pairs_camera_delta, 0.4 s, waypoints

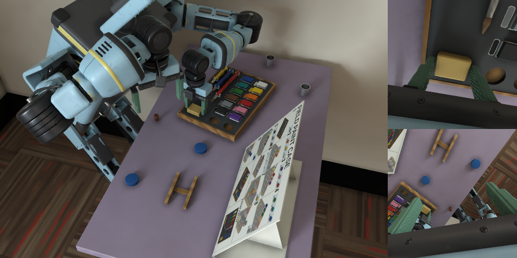R -94 -75 1104, 1 70 71, -90 32 -30, 110. L 7 -78 1510, 1 70 72, 84 38 -38, 59. Base. Camera 1060, -1 -70 -71

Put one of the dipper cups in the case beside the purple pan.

R: position x=+0 y=+0 z=+0 | L: position x=+0 y=-4 z=-5 | base forward=+0 left=+0 turn_left=+0.0
